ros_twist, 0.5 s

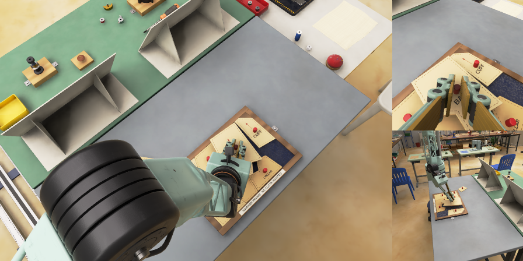R 615 -646 76, 67 -27 -69, -37 -93 0, 12. Base. Camera 208 -509 1121, 42 -1 -91, -8 -100 -3

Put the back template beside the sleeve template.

twist: {linear: {x: 0.025, y: -0.026, z: -0.030}, angular: {x: 0.00, y: 0.00, z: 0.17}}
gripper: {position: 0.000}
cmd_vel: {linear: {x: 0.000, y: 0.000}, angular: {z: 0.000}}
